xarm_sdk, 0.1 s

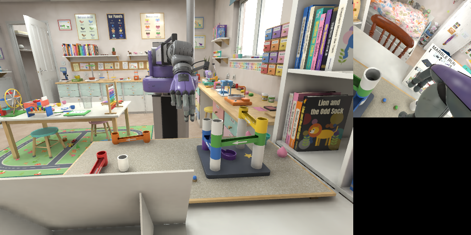R 682 249 244, 1 3 -100, 99 16 1, 50, tips 15 15 122, 24 80 123, 6 80 123, -8 31 78, -18 32 70. Base. Camera 1247 318 415, -94 -18 -30, -18 98 -2
arm.set_servo_cartesian([682.2, 249.2, 243.6, 179.3, -1.6, 99.4])
arm.set_gripper_position(460)
arm.move_thumb(15.0, 14.9, 121.9)
arm.move_index(24.1, 80.3, 123.2)
arm.move_middle(6.0, 80.3, 122.9)
arm.move_ring(-8.4, 31.3, 78.2)
arm.move_little(-17.9, 32.4, 69.7)
base.move(0.0, 0.0, 0.0)

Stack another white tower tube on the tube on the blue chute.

arm.set_servo_cartesian([687.6, 198.5, 220.6, 179.6, -0.9, 92.9])
arm.set_gripper_position(459)
arm.move_thumb(15.1, 15.4, 121.9)
arm.move_index(24.1, 80.5, 123.2)
arm.move_middle(6.0, 80.4, 122.9)
arm.move_ring(-8.4, 31.0, 77.3)
arm.move_little(-17.7, 32.6, 70.3)
base.move(-0.1, 0.2, 0.0)
